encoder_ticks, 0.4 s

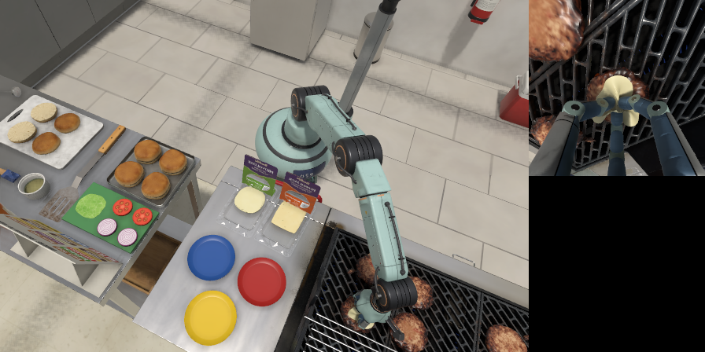R joints 9 56 52 0 68 100, 662 -104 61, 0 -1 -100, -33 -94 1, 6, tips 0 -11 145, 10 5 144, -9 5 144. Torso joints 317. Base. Camera 727 -507 1121, -49 24 -84, 36 93 5
2148,2686,2637,2051,2822,3190,6,0,-11,145,10,5,144,-9,5,144,317,0,0,2048

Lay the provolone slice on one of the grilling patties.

2147,2687,2646,2051,2807,3194,0,0,-7,142,3,2,141,-3,2,141,317,0,0,2048
